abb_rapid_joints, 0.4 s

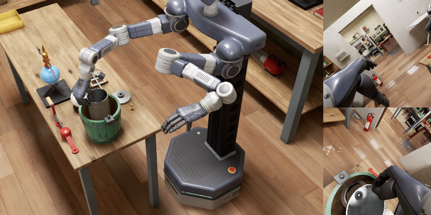R joints 11 86 -67 47 65 -82 17, 657 -79 244, -25 -6 -97, 93 27 -26, 0, tips 17 40 123, 21 52 125, 4 51 125, -12 43 120, -27 49 109. L joints -6 110 81 107 -48 -112 -97, 471 398 401, 46 -8 -88, -87 15 -47, 96, tips 15 12 123, 21 -106 124, 4 -106 125, -13 -107 122, -28 -104 102. Torso joints 564. Base. Camera 1058 1324 1606, -35 -62 -71, -86 51 -2
T_ROB_R: MoveAbsJ [11.1,86.1,-67.0,47.1,65.4,-82.3,16.9], vmax, fine, tool0;
T_ROB_R: g_MoveTo 0.0;
T_ROB_R: Set_thumb [16.6,39.6,123.5];
T_ROB_R: Set_index [21.1,51.6,124.9];
T_ROB_R: Set_middle [3.9,51.2,124.7];
T_ROB_R: Set_ring [-11.5,43.4,119.6];
T_ROB_R: Set_little [-27.4,49.1,109.0];
T_ROB_L: MoveAbsJ [-6.5,110.5,80.5,106.9,-48.2,-111.6,-97.4], vmax, fine, tool0;
T_ROB_L: g_MoveTo 96.0;
T_ROB_L: Set_thumb [15.1,12.1,123.1];
T_ROB_L: Set_index [21.1,-105.7,124.2];
T_ROB_L: Set_middle [4.0,-106.2,125.3];
T_ROB_L: Set_ring [-12.5,-106.9,121.6];
T_ROB_L: Set_little [-28.1,-104.4,102.2];
Set_torso [564.1];
Set_base [0.0,0.0,0.0];

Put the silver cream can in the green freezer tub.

T_ROB_R: MoveAbsJ [11.8,81.1,-69.2,48.0,63.5,-77.6,17.4], vmax, fine, tool0;
T_ROB_R: Set_thumb [18.6,76.6,101.5];
T_ROB_R: Set_index [19.0,30.1,113.7];
T_ROB_R: Set_middle [4.5,41.8,119.5];
T_ROB_R: Set_ring [-11.2,42.0,118.8];
T_ROB_R: Set_little [-27.1,49.7,108.9];
T_ROB_L: MoveAbsJ [-6.4,110.5,80.5,106.9,-48.2,-111.7,-97.4], vmax, fine, tool0;
Set_base [-0.1,0.0,0.0];
